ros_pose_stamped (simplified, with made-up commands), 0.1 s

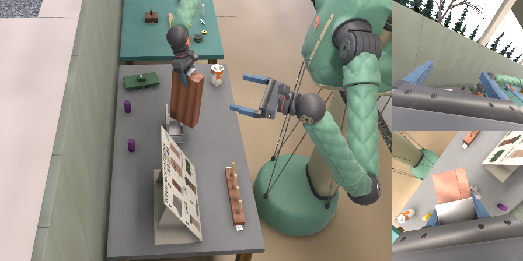R 727 126 339, -25 17 -95, 60 80 -2, 54. L 615 617 691, 89 -45 -7, -43 -88 22, 110. Camera 856 1574 1527, -8 -69 -72, -100 8 4
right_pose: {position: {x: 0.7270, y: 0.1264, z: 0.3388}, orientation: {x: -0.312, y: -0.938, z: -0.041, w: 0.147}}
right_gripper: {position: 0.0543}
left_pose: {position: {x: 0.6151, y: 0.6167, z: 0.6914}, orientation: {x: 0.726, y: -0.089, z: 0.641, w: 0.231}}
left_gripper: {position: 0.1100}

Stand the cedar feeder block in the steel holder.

right_pose: {position: {x: 0.7313, y: 0.1294, z: 0.3400}, orientation: {x: -0.389, y: -0.909, z: -0.051, w: 0.138}}
right_gripper: {position: 0.0443}
left_pose: {position: {x: 0.6150, y: 0.6166, z: 0.6915}, orientation: {x: 0.726, y: -0.090, z: 0.642, w: 0.231}}
